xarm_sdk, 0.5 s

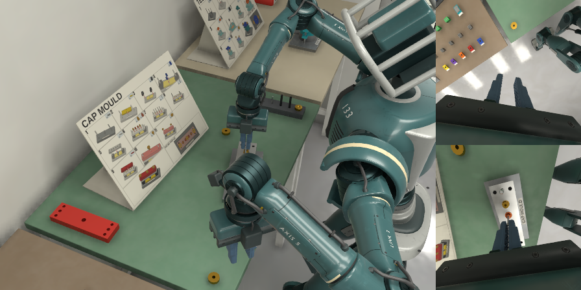R 383 9 126, 0 0 -100, -97 -25 0, 4. L 220 479 301, 0 0 -100, -72 -70 0, 24. Base. Camera 61 967 1046, 29 -68 -68, -92 -40 1
right.set_servo_cartesian([382.8, 8.7, 126.0, 180.0, 0.2, -75.7])
right.set_gripper_position(29)
left.set_servo_cartesian([220.0, 479.2, 301.2, 179.9, -0.2, -45.8])
left.set_gripper_position(187)
base.move(0.0, 0.0, 0.0)

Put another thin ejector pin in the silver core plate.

right.set_servo_cartesian([382.8, 8.6, 113.8, 179.9, 0.1, -75.7])
right.set_gripper_position(0)
left.set_servo_cartesian([219.9, 479.3, 301.2, 179.9, -0.2, -45.8])
base.move(-0.2, -0.1, 0.0)
